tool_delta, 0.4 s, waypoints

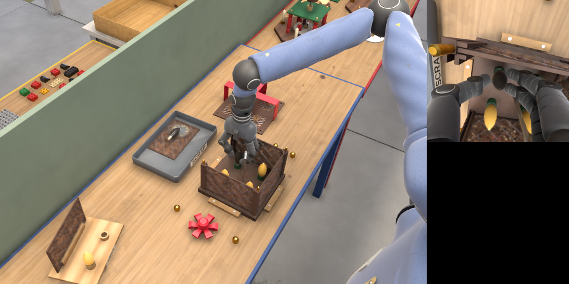R 111 1079 981, 0 100 -1, 92 0 -40, 26, tips 0 -25 176, 15 24 178, -15 24 178. Base. Camera 1161, 2 72 70, 100 -2 0

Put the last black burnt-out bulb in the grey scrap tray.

R500500502500500543501t500499500i500500500m500501500 B500501500
